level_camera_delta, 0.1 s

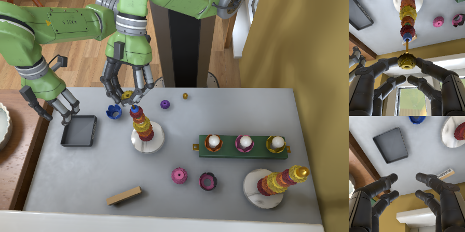R -341 525 261, -8 97 -24, 95 0 -32, 32, tips 18 -24 146, 18 24 147, -18 24 147, -18 -24 147. L -139 440 257, -23 80 -55, 93 0 -38, 26, tips 18 21 146, 18 -21 146, -18 -9 143, -18 9 142. Base. Camera 753, -5 90 43, 100 5 0

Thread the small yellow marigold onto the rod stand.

R500499500500500500501t500500500i500501500m500499499r500500500 L501513500500500500485t500491497i500513496m500500500r500500500 B500500500
